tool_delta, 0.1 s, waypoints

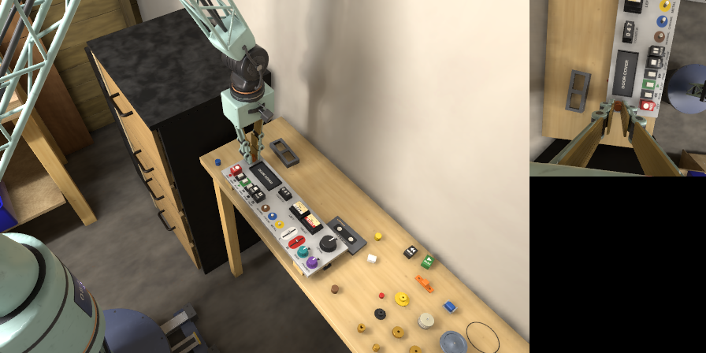R -58 886 810, 0 100 0, -82 0 -57, 16. Base. Camera 947, -2 78 63, 100 2 0

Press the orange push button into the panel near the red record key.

R499499509500500499493 B500500500
